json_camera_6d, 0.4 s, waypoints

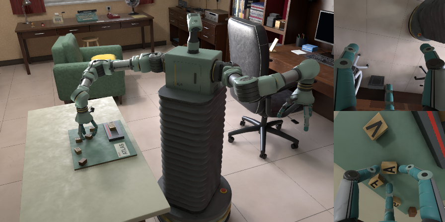R -450 134 1672, 3 89 46, 66 33 -67, 50, tips 0 -33 147, 29 17 147, -29 17 146. L 597 36 1346, 3 88 47, -88 -20 44, 142, tips 0 82 147, 71 -41 147, -71 -41 147. Base. Camera 927, -3 -88 -47
{"right": {"position": [-0.450, 0.134, 1.672], "rotation": [0.747, -0.329, 0.578, 0.664, 0.327, -0.672], "gripper": 0.050, "thumb": [0.000, -0.033, 0.147], "index": [0.029, 0.017, 0.147], "middle": [-0.029, 0.017, 0.146]}, "left": {"position": [0.597, 0.036, 1.346], "rotation": [-0.481, 0.423, -0.768, -0.876, -0.203, 0.437], "gripper": 0.142, "thumb": [0.000, 0.082, 0.147], "index": [0.071, -0.041, 0.147], "middle": [-0.071, -0.041, 0.147]}, "base": [0.000, 0.000, 0.000]}

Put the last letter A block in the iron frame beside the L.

{"right": {"position": [-0.450, 0.142, 1.676], "rotation": [0.751, -0.327, 0.574, 0.660, 0.330, -0.675], "gripper": 0.037, "thumb": [0.000, -0.027, 0.146], "index": [0.025, 0.015, 0.147], "middle": [-0.019, 0.011, 0.146]}, "left": {"position": [0.597, 0.036, 1.346], "rotation": [-0.482, 0.422, -0.768, -0.876, -0.203, 0.438], "gripper": 0.142, "thumb": [0.000, 0.082, 0.147], "index": [0.071, -0.041, 0.147], "middle": [-0.071, -0.041, 0.147]}, "base": [0.000, 0.000, 0.000]}
